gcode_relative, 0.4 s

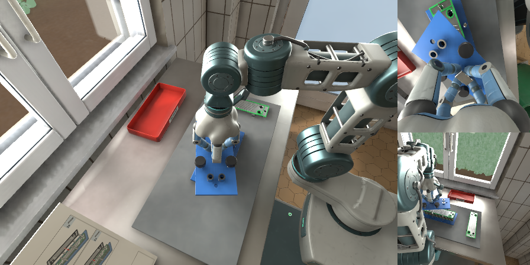R 488 82 1065, 0 0 -100, -45 90 0, 25, tips 0 -21 155, 13 0 157, 0 23 156, -13 0 157. Base. Camera 380 379 1570, 27 -52 -81, -89 -45 -2

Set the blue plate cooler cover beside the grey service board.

G91 G1 X-2.8 Y40.3 Z-0.7 A0.1 B-0.1 C16.1 S10.1
